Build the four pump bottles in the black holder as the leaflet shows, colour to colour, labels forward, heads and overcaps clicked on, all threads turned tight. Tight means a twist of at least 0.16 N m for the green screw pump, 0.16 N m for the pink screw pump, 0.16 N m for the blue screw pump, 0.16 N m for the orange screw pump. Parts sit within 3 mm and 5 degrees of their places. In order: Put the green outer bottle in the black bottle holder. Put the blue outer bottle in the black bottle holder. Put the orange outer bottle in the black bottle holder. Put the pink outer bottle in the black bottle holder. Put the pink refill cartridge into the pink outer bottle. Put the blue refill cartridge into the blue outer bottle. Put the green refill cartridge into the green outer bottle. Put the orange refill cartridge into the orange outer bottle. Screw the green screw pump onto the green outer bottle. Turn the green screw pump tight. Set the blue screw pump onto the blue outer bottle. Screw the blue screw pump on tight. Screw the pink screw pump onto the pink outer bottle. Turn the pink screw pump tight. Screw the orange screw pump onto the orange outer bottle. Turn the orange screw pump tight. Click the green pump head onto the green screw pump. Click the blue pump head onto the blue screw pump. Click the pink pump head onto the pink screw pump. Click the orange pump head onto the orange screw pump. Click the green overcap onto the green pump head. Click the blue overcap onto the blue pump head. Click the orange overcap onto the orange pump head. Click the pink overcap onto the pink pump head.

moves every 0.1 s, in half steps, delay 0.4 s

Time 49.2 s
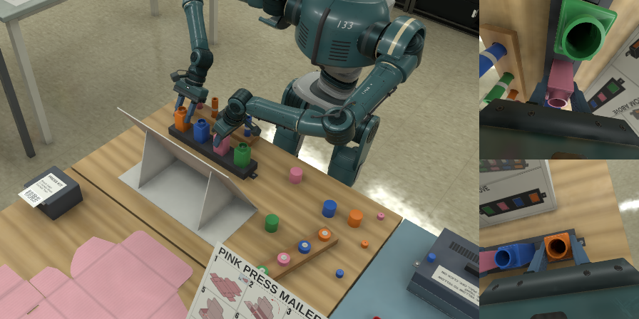C544 R457787589468586461423500563040e466701675 L493787564473593523437501422040e573726516

hold
R500500500500500500512 L500500500500500498512
hold
hold
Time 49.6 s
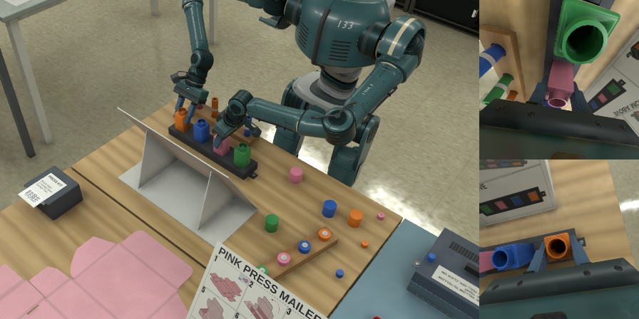C544 R457787589467586461423500563040e465701675 L493787565472593523437500422040e574726516

R500498500
R500494500 L500494500
R500470500 L500472500
R498444502500500500487 L500446498
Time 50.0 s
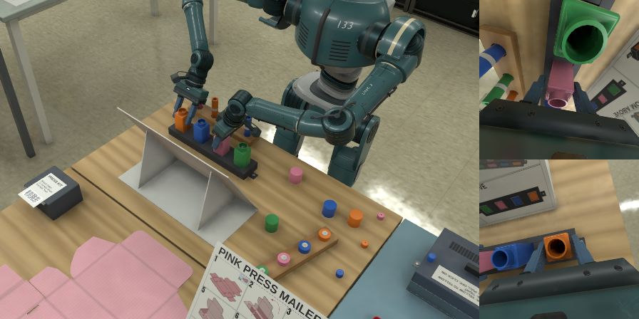C544 R457787589467586461423500563052e465702675 L493788564473593523437501422052e573726516

R500430506504500498500 L502430496
R505432518508500494500 L503426488
R521452553519500485500 L512442453
R535476592531500476500 L522464419500500500500
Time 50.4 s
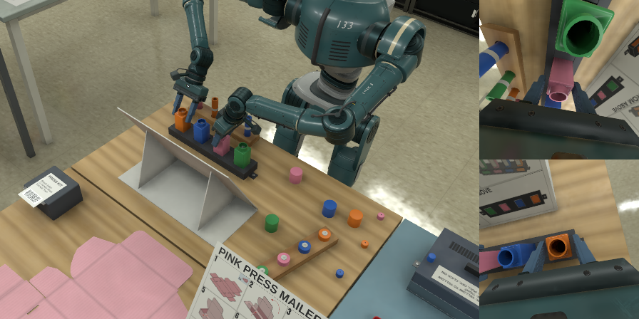C544 R457781589467586461423500563051e467700678 L493781564473593523437501422052e573723515

R546494612537500470500 L529484398
R548510616538500468500 L529496396
R537524592535500472500 L524502417
R525532563529500477500 L517502441500500500500
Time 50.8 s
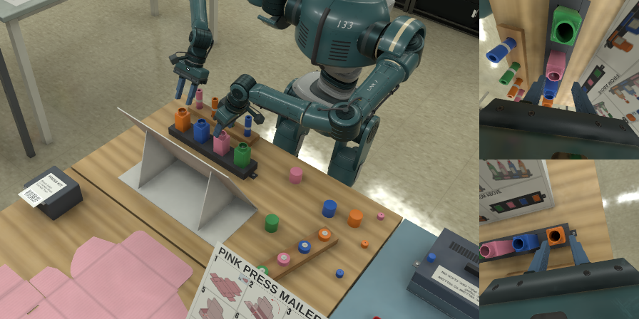C544 R461770601477594473423500564039e474699688 L496769555473594523437500422052e578717508

R512522531519500485500 L508502470
L501502490
R500502502
hold
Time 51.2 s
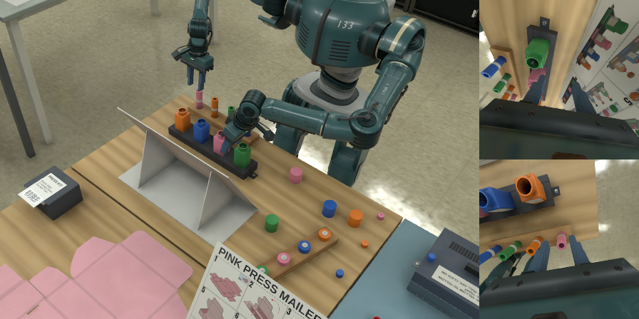C544 R469773620498600497423500563039e479699694 L501769536472593523437500422052e588716502

L500500500
hold
hold
R504506498
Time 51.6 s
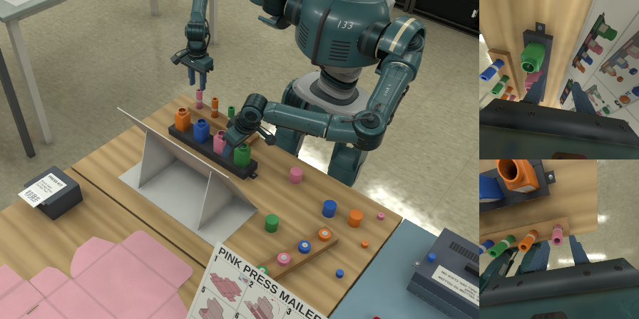C544 R470775622500600500423500563039e478699693 L501769535472593523437500422052e588716501

R510512498
R508516500
R502518500
R500516500
R500510500
hold
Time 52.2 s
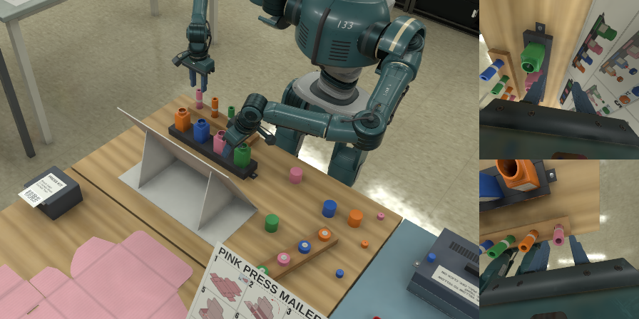C544 R471776621500600500423500563039e478699693 L501769535472593522437500422052e588716501

hold
R500500500500500500461
hold
hold
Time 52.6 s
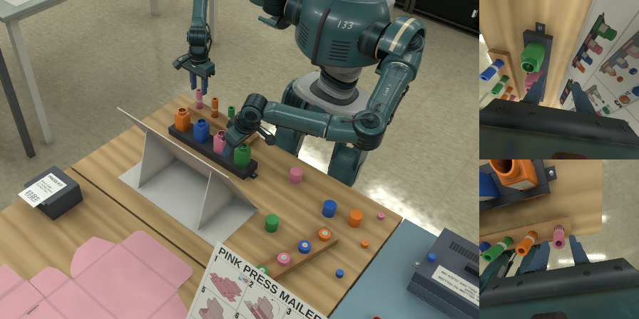C544 R471779621500600500423500563039e477699692 L501769535472593522437500422052e588716501

hold
hold
hold
hold
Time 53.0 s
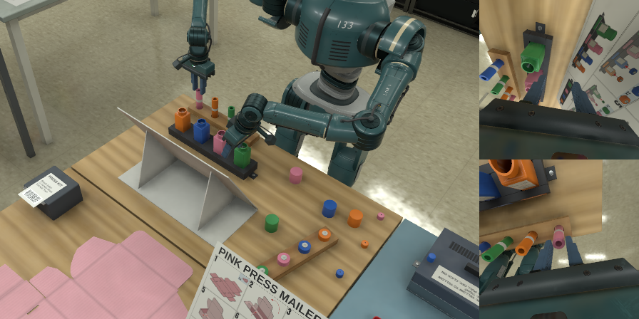C544 R471779621500600500423500563023e477699692 L501769535472593522437500422052e588716501

hold
R500472500
R502440496
R507414480
R514404459
R523416433
R534434410
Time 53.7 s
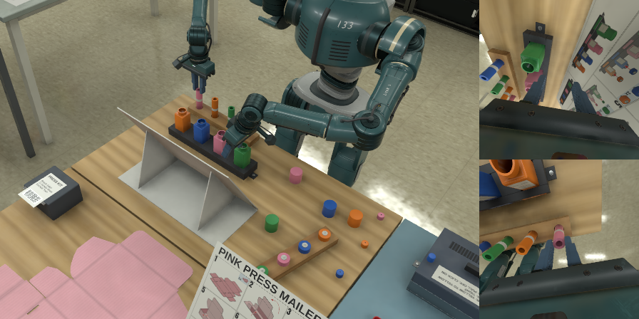C544 R471775621500600500423500563023e478699693 L501769535472593522437500422052e588716501

R539452396e432468385
R541464390e440458373
R540474386
R540484386
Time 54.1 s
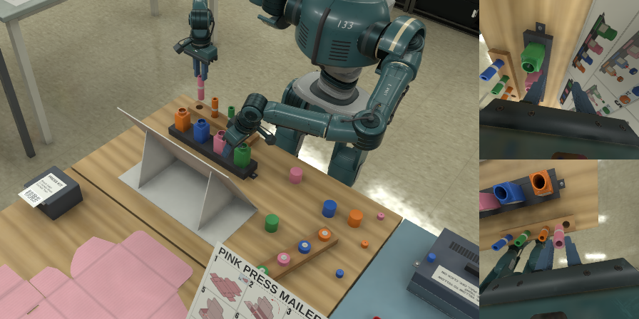C544 R474758613500600500423500563023e473698688 L501769535472593522437500422052e588716501

R540492388
R541500392
R534510414e503490400
R521516443
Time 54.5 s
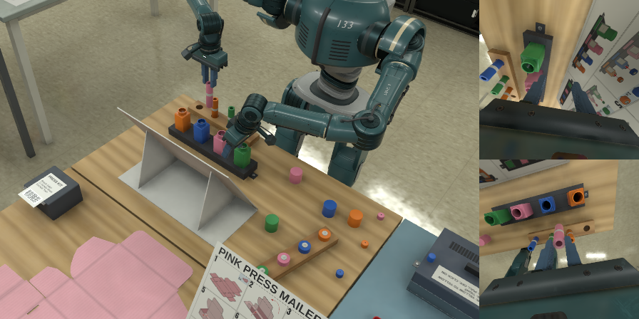C544 R484749586500600501423500563023e459689652 L501769535472593522437500422052e588716501

R509512472
hold
hold
hold
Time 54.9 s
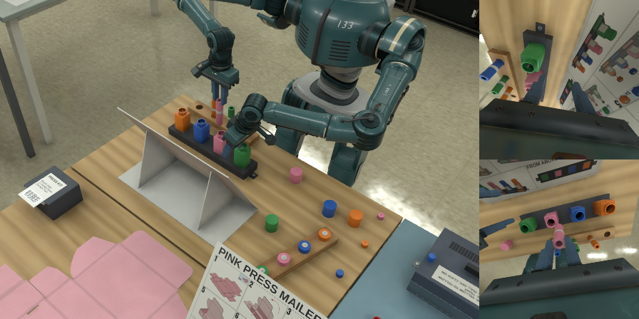C544 R491749567500600501423499563023e458687633 L501769535472593522437500422052e588716501

hold
hold
hold
R502506496
